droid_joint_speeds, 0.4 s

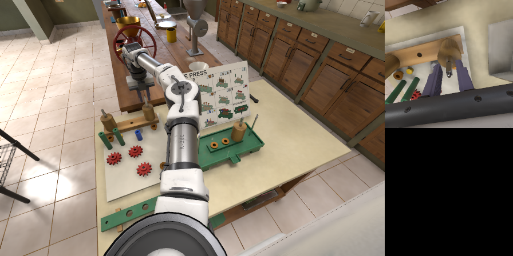R joints 28 94 -96 47 -82 88 19, 926 -56 167, 0 1 -100, -2 -100 -1, 26. Torso joints 672. Base. Head -22 49. Camera 243 -29 681, 61 -25 -75, -37 -93 0

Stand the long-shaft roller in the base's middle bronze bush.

[0.00, -0.02, -0.01, 0.00, -0.01, -0.02, 0.00, 1.00, 0.000, 0.000, 0.000, 0.000, 0.00, 0.00]
